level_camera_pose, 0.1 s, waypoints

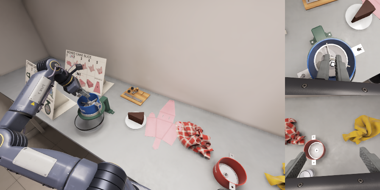R 495 367 121, 21 87 46, 91 0 -42, 110. L -309 483 538, 38 90 23, 52 0 -85, 11. Base. Head 35 42. Camera 723, 0 67 74, 100 0 0
R624592280521587546591500458110 L423621384538590523552500415011 B500500500 E500500

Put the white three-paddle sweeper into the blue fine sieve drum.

R624592280520586546591501458110 L423622384539589524552500415000 B501500500 E498500
